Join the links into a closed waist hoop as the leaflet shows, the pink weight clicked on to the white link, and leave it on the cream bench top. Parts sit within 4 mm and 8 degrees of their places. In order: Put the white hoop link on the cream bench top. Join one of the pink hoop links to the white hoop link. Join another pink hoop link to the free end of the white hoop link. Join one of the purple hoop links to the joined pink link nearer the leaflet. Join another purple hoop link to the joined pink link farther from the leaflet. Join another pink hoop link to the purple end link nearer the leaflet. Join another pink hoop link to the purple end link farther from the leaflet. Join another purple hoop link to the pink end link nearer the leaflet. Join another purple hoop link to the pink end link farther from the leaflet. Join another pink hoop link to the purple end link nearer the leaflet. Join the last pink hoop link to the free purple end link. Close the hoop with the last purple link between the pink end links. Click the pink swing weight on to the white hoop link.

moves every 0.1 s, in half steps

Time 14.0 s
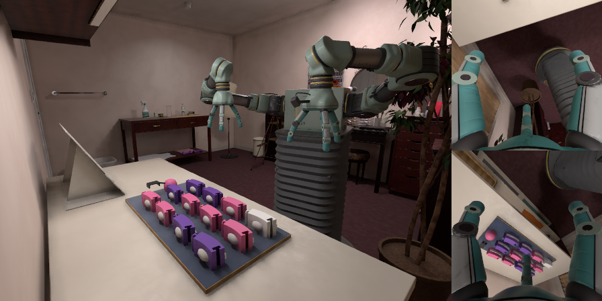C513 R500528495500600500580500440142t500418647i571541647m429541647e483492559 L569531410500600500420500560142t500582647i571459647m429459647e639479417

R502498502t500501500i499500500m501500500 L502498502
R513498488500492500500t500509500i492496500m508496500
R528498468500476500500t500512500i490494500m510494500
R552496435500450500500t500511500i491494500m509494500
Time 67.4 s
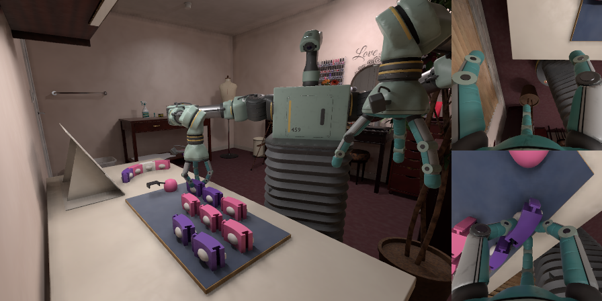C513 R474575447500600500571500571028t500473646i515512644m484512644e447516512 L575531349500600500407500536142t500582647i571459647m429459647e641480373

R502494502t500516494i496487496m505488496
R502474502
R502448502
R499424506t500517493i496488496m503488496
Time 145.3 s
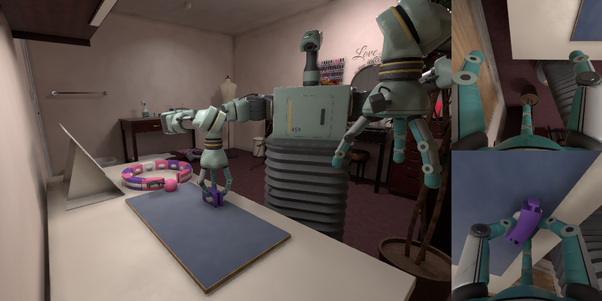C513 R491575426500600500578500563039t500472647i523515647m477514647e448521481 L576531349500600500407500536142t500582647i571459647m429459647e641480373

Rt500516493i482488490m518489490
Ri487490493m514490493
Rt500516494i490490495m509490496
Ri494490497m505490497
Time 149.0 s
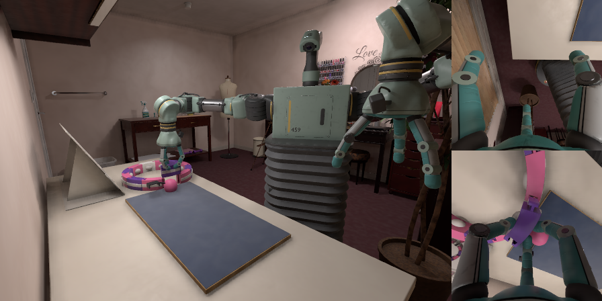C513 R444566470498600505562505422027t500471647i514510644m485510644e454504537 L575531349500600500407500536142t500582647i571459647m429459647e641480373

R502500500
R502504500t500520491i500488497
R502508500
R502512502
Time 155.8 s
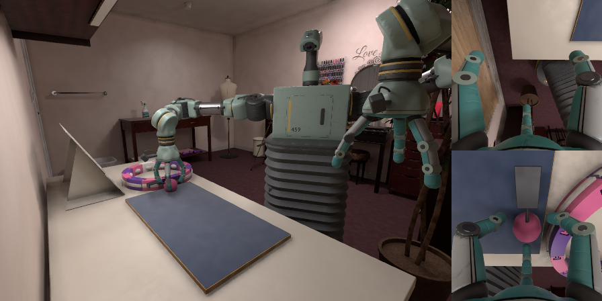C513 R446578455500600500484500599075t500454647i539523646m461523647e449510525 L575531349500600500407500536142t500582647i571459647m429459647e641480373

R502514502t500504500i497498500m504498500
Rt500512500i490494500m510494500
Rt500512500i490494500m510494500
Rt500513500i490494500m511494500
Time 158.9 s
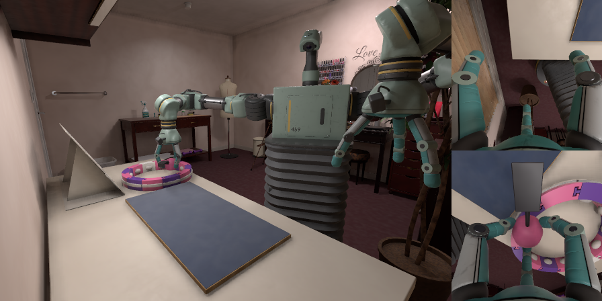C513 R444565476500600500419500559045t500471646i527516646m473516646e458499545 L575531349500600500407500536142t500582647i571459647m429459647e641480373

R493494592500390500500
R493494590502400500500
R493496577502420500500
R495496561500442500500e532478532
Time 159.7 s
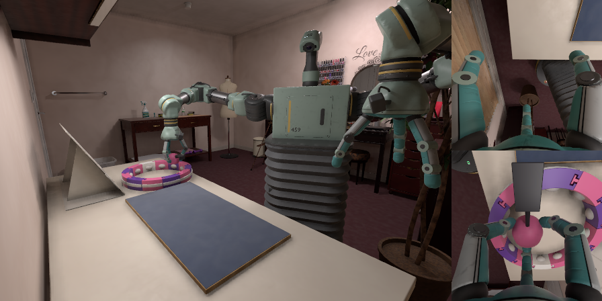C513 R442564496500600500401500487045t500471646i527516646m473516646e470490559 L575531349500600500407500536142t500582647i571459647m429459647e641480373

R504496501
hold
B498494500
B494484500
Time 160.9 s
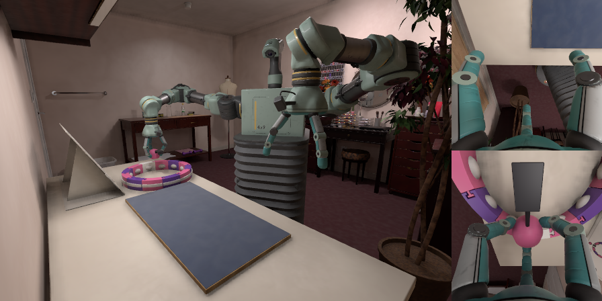C513 R412565522500600500401500487045t500471646i527516646m473516646e438490587 L545531375500600500407500536142t500582647i571459647m429459647e609480402

R504494500 B479444500
B482451500
B486460499
B489471499
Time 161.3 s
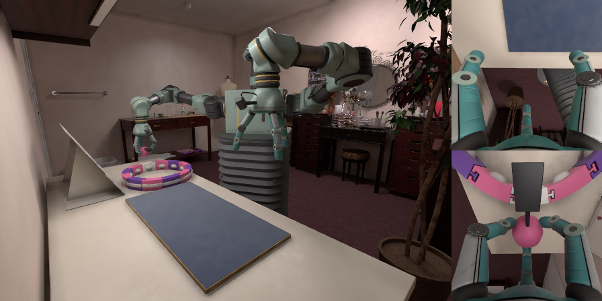C513 R392565540501600500401501488045t500471646i527516646m473516646e421490602 L526531392501600500407500536142t500582647i571459647m429459647e592480417

B493483500
hold
hold
hold
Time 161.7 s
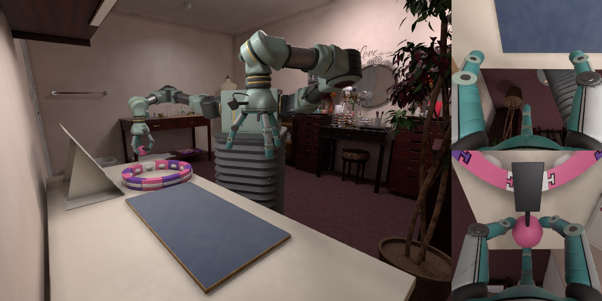C513 R389564543500600500401500487045t500471646i527516646m473516646e417489605 L523531395500600500407500536142t500582647i571459647m429459647e589480420

hold
Rt500523490i471483484m530483484
hold
hold
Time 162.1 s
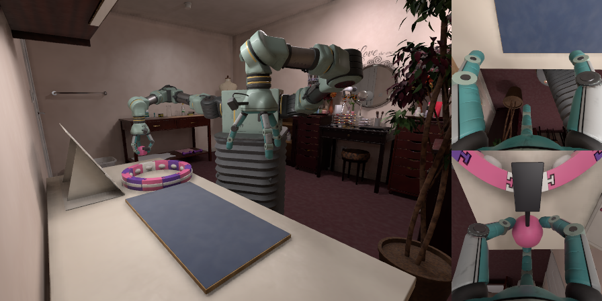C513 R389565543501600500401501487045t500471646i527516646m473516646e418490605 L523531395500600500407500536142t500582647i571459647m429459647e589480420

hold
hold
hold
hold
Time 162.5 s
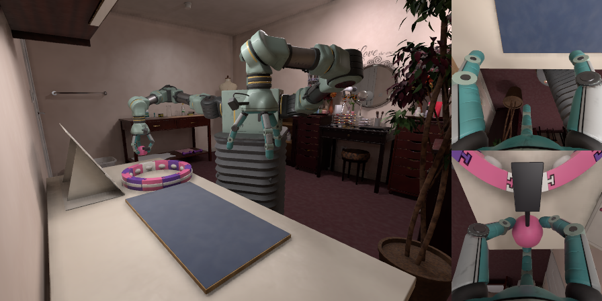C513 R389564542500600500401500488045t500471646i527516646m473516646e418490605 L523531395500600500407500536142t500582647i571459647m429459647e589480420

hold
R502524502
R502554502
R502574502
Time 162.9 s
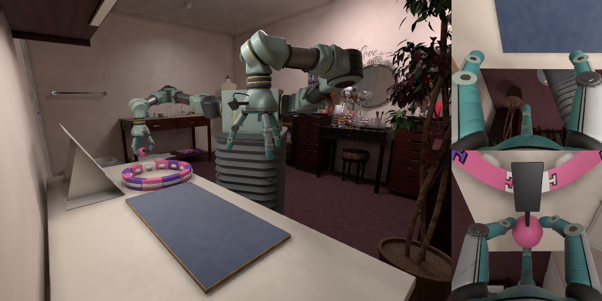C513 R389569543501600500401501488045t500471646i527516646m473516646e417491605 L523531395500600500407500536142t500582647i571459647m429459647e589480420

R502570502
R502546502
hold
hold
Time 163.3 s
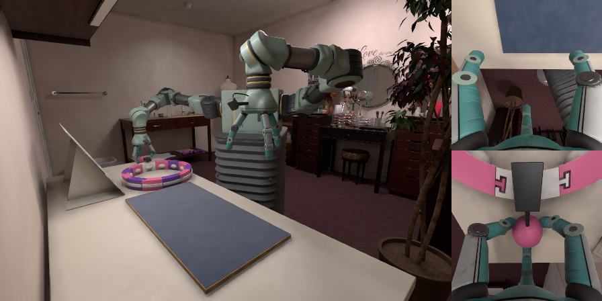C513 R389579543500600500401501488045t500471646i527516646m473516646e415493603 L523531395500600500407500536142t500582647i571459647m429459647e589480420

hold
hold
R502498500
R502500500
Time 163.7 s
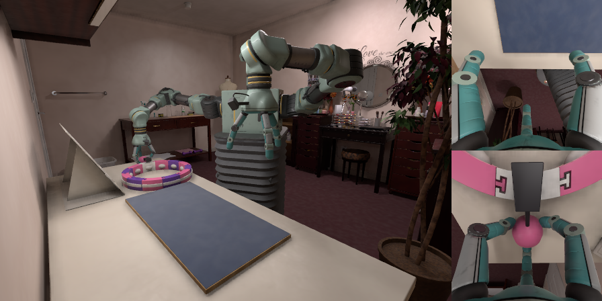C513 R389579543500600500401500488045t500471646i527516646m473516646e415493603 L523531395500600500407500536142t500582647i571459647m429459647e589480420

R504502500
R504504501
R504508501
R502510502
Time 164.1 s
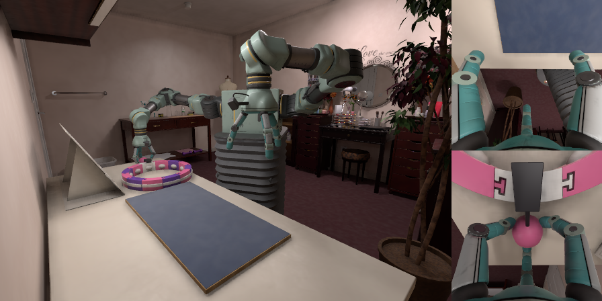C513 R390580542500600500401500487045t500471646i527516646m473516646e414493602 L523531395500600500407500536142t500582647i571459647m429459647e589480420

R502510500e493514495
R502510500502502502500
R502508500507502507500
R504506500514500512500
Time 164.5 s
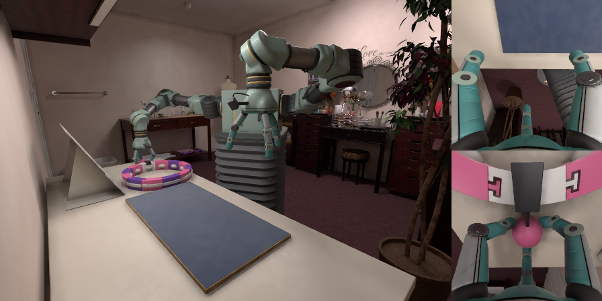C513 R389583542498600503401499488045t500471646i527516646m473516646e413495602 L523531395500600500407500536142t500582647i571459647m429459647e589480420

R506502497520500516500
R506502497522500517500
R504502498520500516500
R502502498516500512500
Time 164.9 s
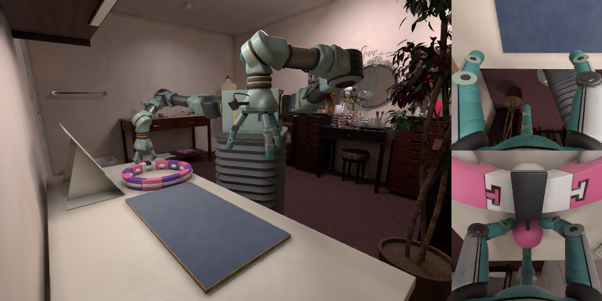C513 R390583542491599513401492487045t500472645i526517645m472517648e410495597 L523531395500600500407500536142t500582647i571459647m429459647e589480420

Rt500521492m532482482
R500500502
R500500504493500495500
R499498506484500488500
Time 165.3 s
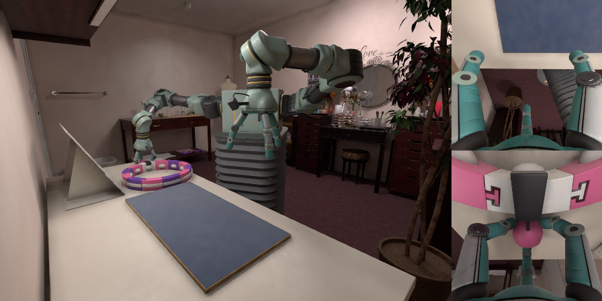C513 R390583542491599512401493487045t500472646i526517645m472516648e410495596 L523531395500600500407500536142t500582647i571459647m429459647e589480420

R497494506478500483500
R497490506478502485500
R499490504483502490500
hold
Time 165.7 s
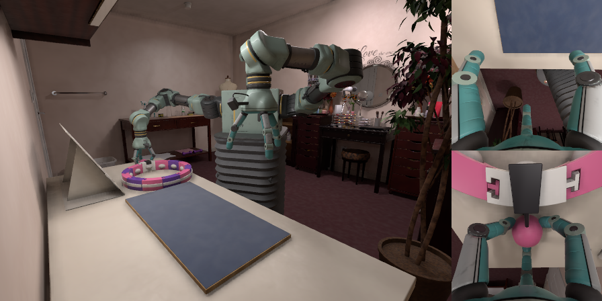C513 R389583542500600500401500488045t500470646i527515645m473515647e414494601 L523531395500600500407500536142t500582647i571459647m429459647e589480420

Rt500524490m530485484
hold
R502494500
hold
R502488502
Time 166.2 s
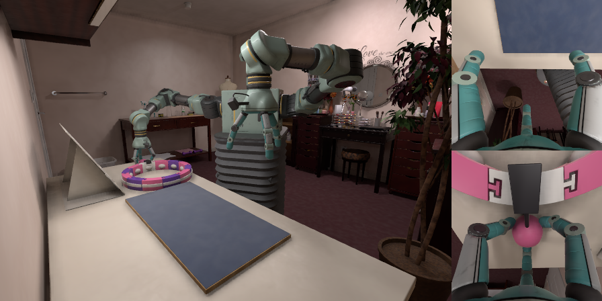C513 R389583542500600500401500488045t500471646i528515645m474516647e414494602 L523531395500600500407500536142t500582647i571459647m429459647e589480420

R504480501
R504472501
R504472501
R502480502
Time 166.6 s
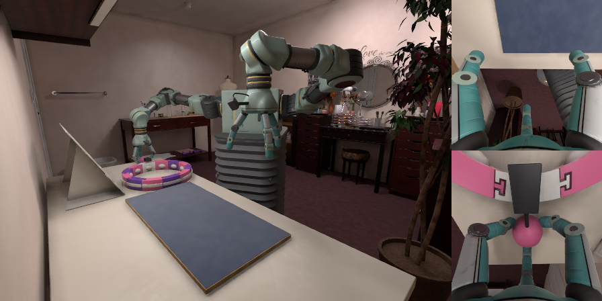C513 R389579542500600500401500489045t500471646i528515646m474516647e415493603 L523531395500600500407500536142t500582647i571459647m429459647e589480420

hold
hold
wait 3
Ri470485485m530483483
R502496500
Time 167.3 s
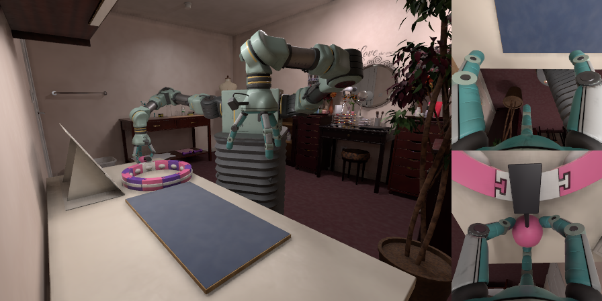C513 R389579542500600500401500488045t500471646i527515646m474516647e415493603 L523531395500600500407500536142t500582647i571459647m429459647e589480420

hold
hold
R502500500e496510497
R500506500
R500508500
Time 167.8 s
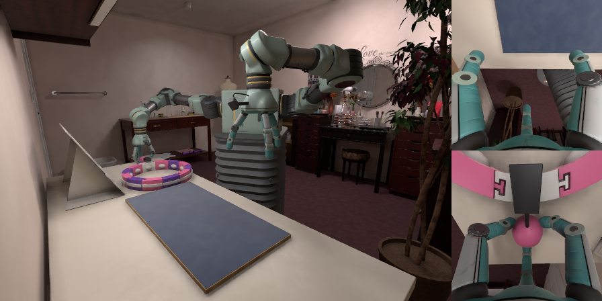C513 R389579542500600500401500489045t500471646i527516646m474516647e415494603 L523531395500600500407500536142t500582647i571459647m429459647e589480420

R500508500
R502508502
R504510501
R504510501
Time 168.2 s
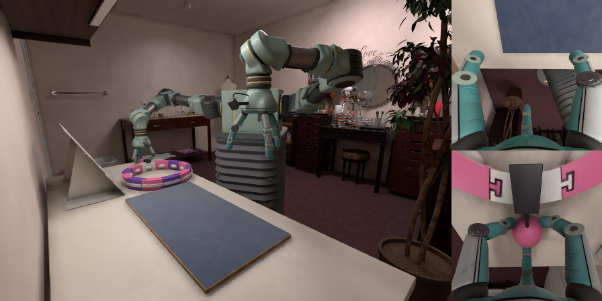C513 R389582542500600500401500488045t500471646i527516646m474516647e414494602 L523531395500600500407500536142t500582647i571459647m429459647e589480420

R502510500502500502500
R502508500509500507500
R504506498516500514500
R506506497523500519500
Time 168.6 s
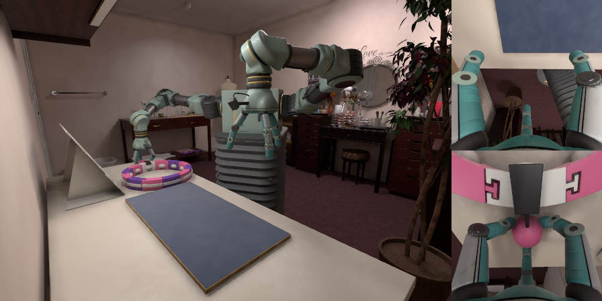C513 R389584542497600504401497488045t500471646i527516645m474516647e412495600 L523531395500600500407500536142t500582647i571459647m429459647e589480420

R506506497525500519500
R504506498522500517500
R502506500518500514500t501521491m531482482
hold
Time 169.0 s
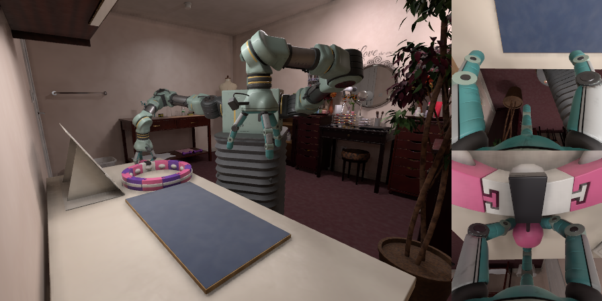C513 R390584542487598516401489487045t500472645i526517645m472517648e409495595 L523531395500600500407500536142t500582647i571459647m429459647e589480420

R500504502
R499502504495502495500t501520492i473482486
R497500506482502484500
R497498506473502479500i473482487m533481480e527500539
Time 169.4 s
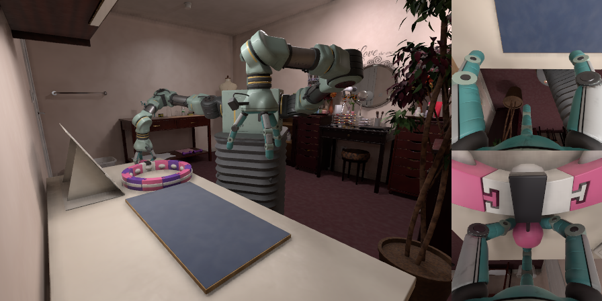C513 R389584542491599512401492488045t500472645i526517645m472517648e410495597 L523531395500600500407500536142t500582647i571459647m429459647e589480420

R497494506473500481500
R500494504482500488500
R502494502491500493500t501523491i470484485m530484483
hold
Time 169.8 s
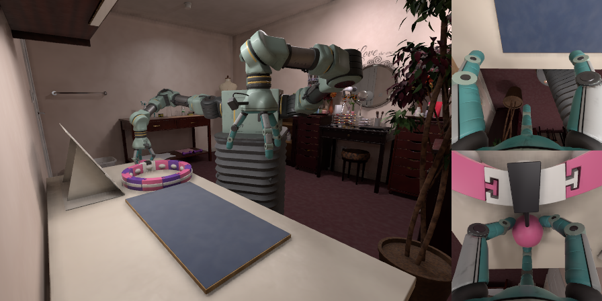C513 R389583542500600500401500488045t500471646i528515646m475516646e414495602 L523531395500600500407500536142t500582647i571459647m429459647e589480420

hold
hold
Ri468486484m529483484
hold
R502498502498502500500
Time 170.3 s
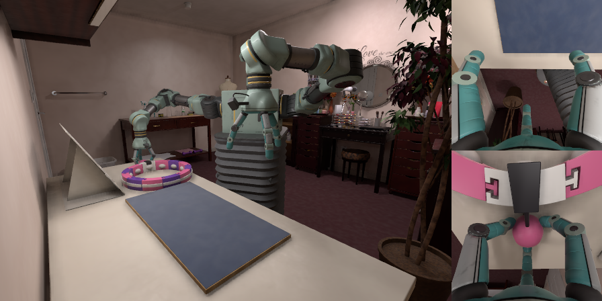C513 R389583542500600500401500488045t500471646i528515646m474516646e414495602 L523531395500600500407500536142t500582647i571459647m429459647e589480420

R502500504498504500500
R502502504500506500500
R502502504500504500500
hold
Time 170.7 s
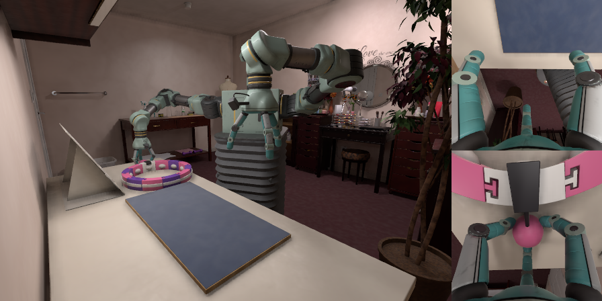C513 R389584542500600500400500491045t500471646i528515646m475516646e414495602 L523531395500600500407500536142t500582647i571459647m429459647e589480420

hold
hold
R503500506500502498500
Rt501523490m528482484
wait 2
R502502504t501517494i475489490m522486490
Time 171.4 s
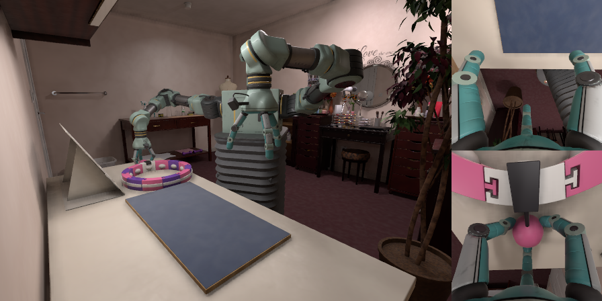C513 R389584543500600500400500491045t500471646i528515646m475516646e414495602 L523531395500600500407500536142t500582647i571459647m429459647e589480420

Rt500506498i491496498m508495498
Rt500499500i501500500m499500500
Rt500498500i501501500m498501500
Rt500497500i502502500m497501500
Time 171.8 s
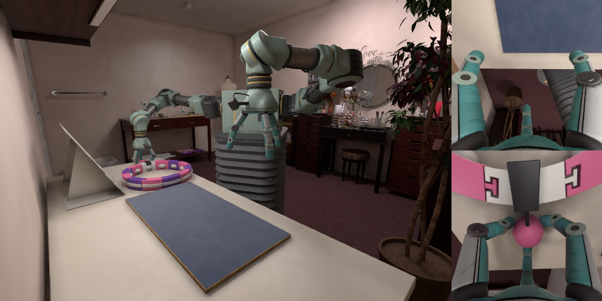C513 R389584543500600500400500492049t500469647i531516646m473517646e414495602 L523531395500600500407500536142t500582647i571459647m429459647e589480420

Rt500496500i502502500m497502500
Rt500488500i509506500m490505500
Ri510507500
Ri506504500
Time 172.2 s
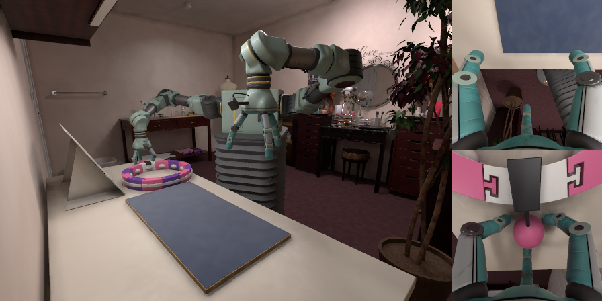C513 R389584543501600500400501492066t500459647i538521646m466521646e414495602 L523531395500600500407500536142t500582647i571459647m429459647e589480420

Ri501501500m496501500
R502494500
R502478500
R502456502i499500500
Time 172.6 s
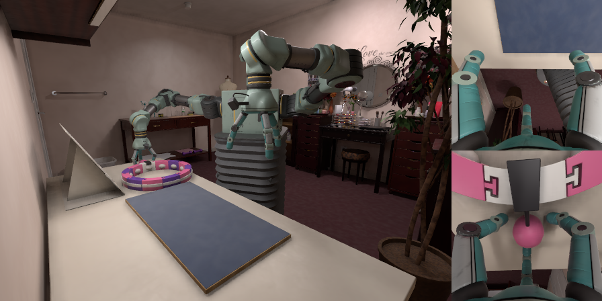C513 R389583543501600500400501492072t500457647i539522647m462522646e414495602 L523531395500600500407500536142t500582647i571459647m429459647e589480420

R502424502
R502400502
R502388500e518472512
R502390502e518472512
